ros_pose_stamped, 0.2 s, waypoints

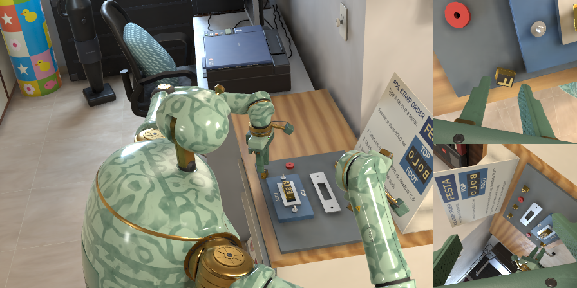R 504 -161 322, 53 53 -66, -68 -21 -71, 110. L 471 364 57, -1 -1 -100, -69 -72 1, 34. Camera -98 -987 1096, 25 80 -54, 93 -36 -10
right_pose: {position: {x: 0.5036, y: -0.1613, z: 0.3221}, orientation: {x: -0.772, y: 0.485, z: -0.090, w: 0.401}}
right_gripper: {position: 0.1100}
left_pose: {position: {x: 0.4714, y: 0.3637, z: 0.0570}, orientation: {x: 0.927, y: -0.374, z: -0.002, w: 0.004}}
left_gripper: {position: 0.0343}

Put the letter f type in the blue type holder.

right_pose: {position: {x: 0.5038, y: -0.1615, z: 0.3219}, orientation: {x: -0.772, y: 0.485, z: -0.090, w: 0.401}}
left_pose: {position: {x: 0.4714, y: 0.3647, z: 0.0472}, orientation: {x: 0.926, y: -0.378, z: 0.000, w: 0.001}}
